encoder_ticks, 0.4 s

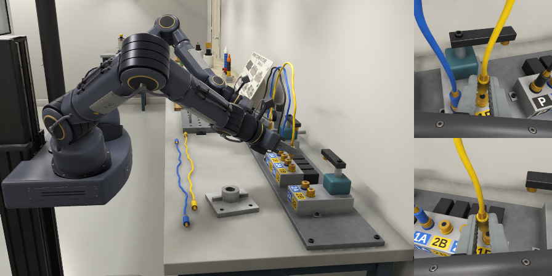R joints 35 48 41 104 22 -21 -74, 647 -177 975, 83 27 -49, 32 -95 0, 14. L joints 17 50 33 103 28 -29 -69, 649 91 973, 82 -26 -50, -31 -95 0, 14. Torso joints 541. Base. Camera 322 -1176 1364, 9 94 -33, 100 -9 0
2444,2594,2514,3228,2303,1813,1201,14,2247,2616,2420,3219,2362,1717,1266,14,541,0,0,2048

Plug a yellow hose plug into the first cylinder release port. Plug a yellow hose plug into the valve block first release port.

2471,2637,2534,3223,2254,1788,1210,0,2268,2647,2437,3226,2311,1689,1288,0,541,0,0,2048
